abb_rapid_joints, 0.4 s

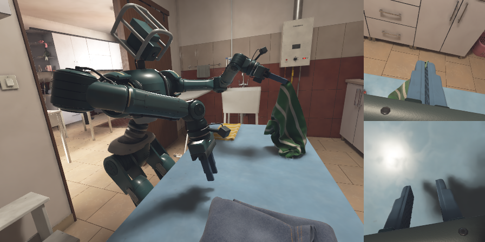R joints 110 62 -123 120 -102 64 -120, 437 -269 861, 25 1 -97, 0 -100 -1, 33. L joints 84 28 -65 95 31 -80 58, 653 117 1109, 90 0 -44, 0 -100 -1, 2. Torso joints 332. Base. Camera 574 -763 1172, -40 88 -25, 91 40 -8
T_ROB_R: MoveAbsJ [109.9,61.9,-122.7,120.0,-102.3,64.3,-119.8], vmax, fine, tool0;
T_ROB_R: g_MoveTo 32.9;
T_ROB_L: MoveAbsJ [84.3,28.2,-65.0,95.1,30.8,-79.9,58.0], vmax, fine, tool0;
T_ROB_L: g_MoveTo 2.2;
Set_torso [332.4];
Set_base [0.0,0.0,0.0];

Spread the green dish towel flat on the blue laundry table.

T_ROB_R: MoveAbsJ [110.0,62.0,-122.6,120.0,-102.2,64.4,-119.9], vmax, fine, tool0;
T_ROB_L: MoveAbsJ [89.5,28.1,-64.1,102.4,30.1,-86.3,61.0], vmax, fine, tool0;
T_ROB_L: g_MoveTo 0.0;
Set_torso [331.3];
Set_base [-0.1,0.2,0.0];
